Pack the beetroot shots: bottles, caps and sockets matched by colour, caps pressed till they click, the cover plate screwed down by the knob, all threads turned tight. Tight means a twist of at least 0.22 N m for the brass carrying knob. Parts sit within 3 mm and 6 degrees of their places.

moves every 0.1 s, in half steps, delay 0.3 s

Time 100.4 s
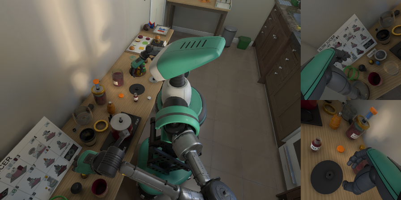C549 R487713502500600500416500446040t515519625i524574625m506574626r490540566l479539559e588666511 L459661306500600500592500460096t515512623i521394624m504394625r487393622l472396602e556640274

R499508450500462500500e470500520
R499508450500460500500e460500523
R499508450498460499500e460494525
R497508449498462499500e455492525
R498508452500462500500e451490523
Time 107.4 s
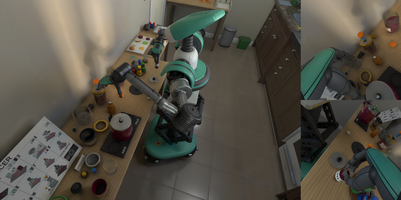C549 R528712554500600500468500405014t515533623i524562625m507562625r490543556l478542551e614661591 L460661406500600500578500438096t515512623i521394624m504394625r487393622l472396602e546640349

hold
hold
hold
R484488502500504500500
R464474509500506500500
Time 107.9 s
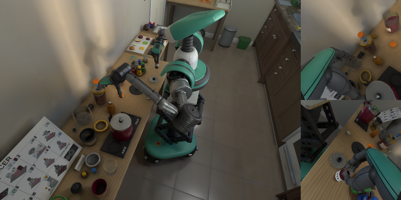C549 R528712554500600500468500405014t515533623i524562625m507562625r490543556l478542551e614661591 L460661406500600500578500438096t515512623i521394624m504394625r487393622l472396602e546640349

R445460514500510500500
R430452517500514500500
R416446520500516500500
R407444522502518501500
R399448524502518501500
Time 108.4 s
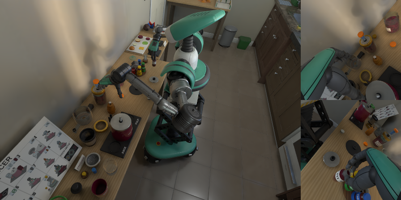C549 R519706556500600500463500407014t515533623i524562625m507562625r490543556l478542551e608658594 L460661406500600500578500438096t515512623i521394624m504394625r487393622l472396602e546640349

R396458522499520502500
R395480524499520502500e416464504
R397506525502520501500e418470499
R416546520502516501500e431486500
R440582514502512501500e450504497
